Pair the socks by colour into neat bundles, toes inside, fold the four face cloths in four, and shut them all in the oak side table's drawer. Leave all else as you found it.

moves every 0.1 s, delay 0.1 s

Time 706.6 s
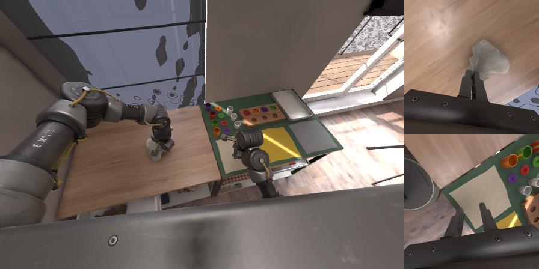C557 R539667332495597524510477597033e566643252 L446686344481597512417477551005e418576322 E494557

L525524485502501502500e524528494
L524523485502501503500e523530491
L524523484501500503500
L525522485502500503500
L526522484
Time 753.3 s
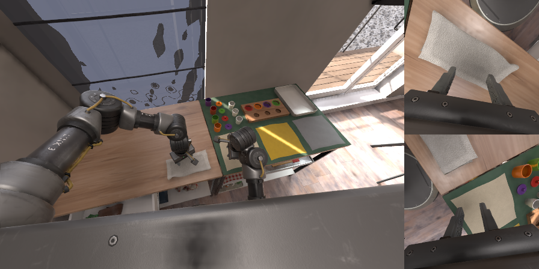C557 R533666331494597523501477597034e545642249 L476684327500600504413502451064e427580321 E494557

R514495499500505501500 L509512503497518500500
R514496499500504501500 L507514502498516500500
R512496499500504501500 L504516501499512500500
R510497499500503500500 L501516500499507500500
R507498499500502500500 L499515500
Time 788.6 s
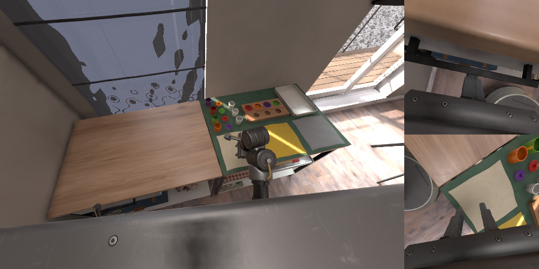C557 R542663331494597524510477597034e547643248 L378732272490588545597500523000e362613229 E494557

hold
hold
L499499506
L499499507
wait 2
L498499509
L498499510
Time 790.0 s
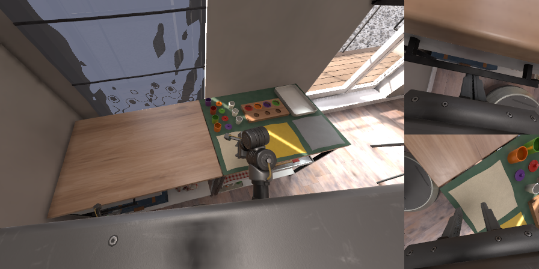C557 R542663331494597524510477597044e547643248 L378732271489588546597500523010e362613227 E494557

L507495474
R500499499500500500505 L507492473500500500522
R500500500 L508487474499500500500
R500500501500500500505 L509480476498500500534e490487492
L511474480498500499500e487483495
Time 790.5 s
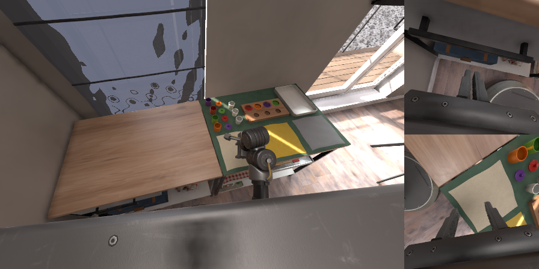C557 R542663331494597524510477597059e547643248 L382726258490589545597500523006e359609222 E494557

R501500500500500500504 L511469482497500499540
L510467485497500499532
R500500499500500500505 L510466488497500500527
L510468491497500500500
R500500500500500500505 L510469494496500499509
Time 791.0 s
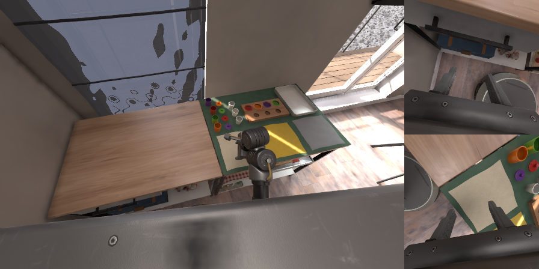C557 R542663331494597524510477597068e547643248 L388710250490591540597500523061e352598219 E494557

L509469496495500498500
R500500500500500500505 L510468497495500498509
R500500500 L511468498495500499500
R500500500500500500505 L511469498494500499506
L510472500495500499500
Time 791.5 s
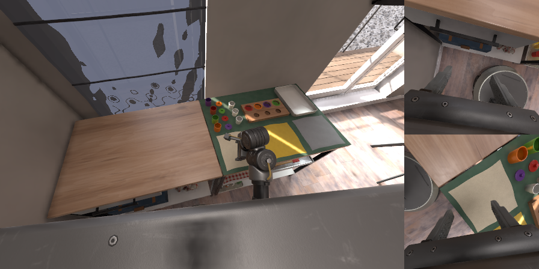C557 R542663331494597524510476597083e547643248 L393694248492595531597500523085e346588220 E494557

R500500500500500500505 L508476501496500499503
L506482501497500499500
L505488500498500499500
L503494500
hold
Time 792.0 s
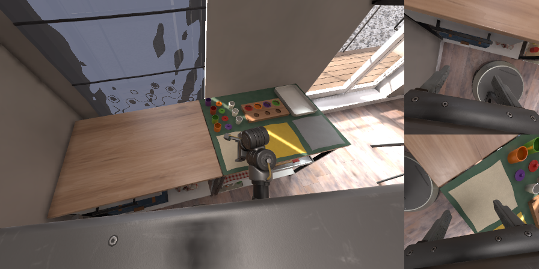C557 R542663331494597524510476597088e547643248 L396685249494596527597500523088e344582221 E494557

L500500500
hold
hold
hold
hold
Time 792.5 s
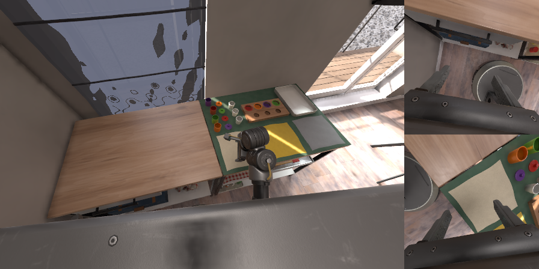C557 R542663331494597524510476597088e547643248 L396685249494596527597500523088e344582221 E494557

hold
hold
hold
hold
hold
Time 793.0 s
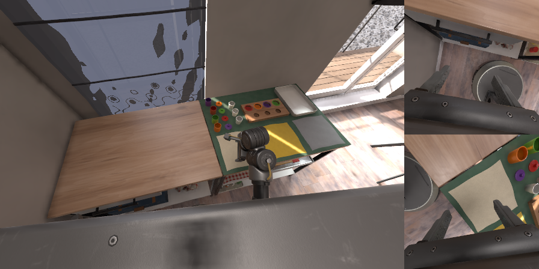C557 R542663331494597524510477597088e547643248 L396685249494596527597500523088e344582221 E494557

done
